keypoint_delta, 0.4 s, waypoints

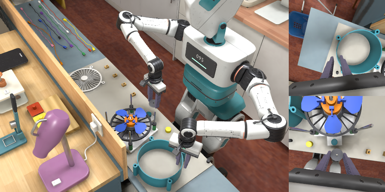R 58 1181 1082, -1 100 0, -58 0 81, 50. L 174 1153 691, 0 100 0, -89 0 45, 26. Base. Camera 1272, 0 72 69, 100 -1 0

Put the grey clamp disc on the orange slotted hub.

R415420402488500505512500497 L500500500 B500500500
